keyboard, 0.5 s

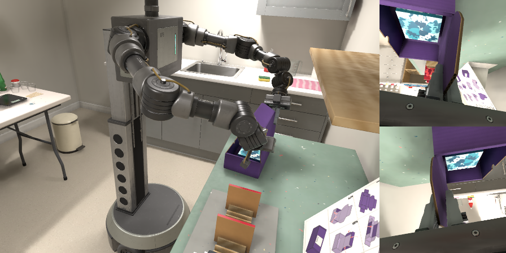R 292 469 792, 43 57 70, -88 10 46, 12. L 395 457 992, -26 70 -66, 88 -11 -46, 3. Base. Camera 1491, 2 45 89, 100 -5 0

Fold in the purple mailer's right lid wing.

R> a5 f2 w8 i1 e18 l1 x1 L> x3
